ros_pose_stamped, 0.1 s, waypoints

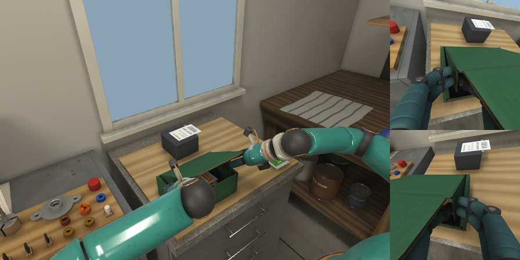R 545 -38 1000, 70 33 -63, 31 -94 -14, 2, tips 0 -9 146, 12 12 147, -12 9 147. L 529 146 1003, 77 -18 -62, -10 -98 15, 3, tips 0 10 145, 12 -11 148, -12 -8 147. Base. Camera 58 344 1504, 75 -41 -53, -49 -87 -3
right_pose: {position: {x: 0.5450, y: -0.0384, z: 0.9996}, orientation: {x: -0.895, y: -0.114, z: -0.411, w: 0.133}}
right_gripper: {position: 0.0020}
right_thumb: {thumb_x: 0.0000, thumb_y: -0.0086, thumb_z: 0.1464}
right_index: {index_x: 0.0115, index_y: 0.0119, index_z: 0.1465}
right_middle: {middle_x: -0.0115, middle_y: 0.0090, middle_z: 0.1472}
left_pose: {position: {x: 0.5288, y: 0.1463, z: 1.0033}, orientation: {x: 0.899, y: -0.014, z: 0.429, w: 0.092}}
left_gripper: {position: 0.0027}
left_thumb: {thumb_x: 0.0000, thumb_y: 0.0103, thumb_z: 0.1450}
left_index: {index_x: 0.0115, index_y: -0.0115, index_z: 0.1479}
left_middle: {middle_x: -0.0115, middle_y: -0.0076, middle_z: 0.1470}
base: {forward: 0.0000, left: 0.0000, turn_left: 0.000}

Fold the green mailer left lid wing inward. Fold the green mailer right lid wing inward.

right_pose: {position: {x: 0.5466, y: -0.0374, z: 0.9991}, orientation: {x: -0.895, y: -0.115, z: -0.409, w: 0.132}}
right_gripper: {position: 0.0046}
right_thumb: {thumb_x: 0.0000, thumb_y: -0.0111, thumb_z: 0.1463}
right_index: {index_x: 0.0115, index_y: 0.0137, index_z: 0.1464}
right_middle: {middle_x: -0.0115, middle_y: 0.0107, middle_z: 0.1470}
left_pose: {position: {x: 0.5310, y: 0.1458, z: 1.0028}, orientation: {x: 0.900, y: -0.016, z: 0.427, w: 0.091}}
left_gripper: {position: 0.0060}
left_thumb: {thumb_x: 0.0000, thumb_y: 0.0129, thumb_z: 0.1449}
left_index: {index_x: 0.0115, index_y: -0.0130, index_z: 0.1477}
left_middle: {middle_x: -0.0115, middle_y: -0.0104, middle_z: 0.1469}
base: {forward: 0.0004, left: 0.0003, turn_left: 0.000}
